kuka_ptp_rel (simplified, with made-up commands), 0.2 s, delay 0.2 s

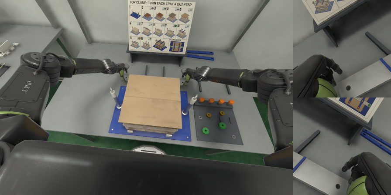R joints 77 28 -122 60 -118 18 -112, 632 -200 772, 0 18 -98, 100 0 0, 47, tips 15 4 124, 15 89 126, 6 43 74, -10 40 66, -21 39 60. L joints 77 30 -121 60 -117 18 -116, 632 219 774, 0 -17 -99, -100 0 0, 46, tips 16 -5 124, 15 -89 125, 6 -44 75, -10 -40 66, -22 -39 59. Torso joints 461. Base. Camera 92 7 1414, 50 5 -86, 10 -99 0

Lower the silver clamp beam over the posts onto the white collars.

R: PTP_REL {A1 -1.48, A2 -1.13, A3 0.18, A4 -3.10, A5 4.17, A6 -1.22, A7 -4.62}
L: PTP_REL {A1 -1.30, A2 -1.43, A3 -0.36, A4 -2.78, A5 1.80, A6 -1.30, A7 -1.55}
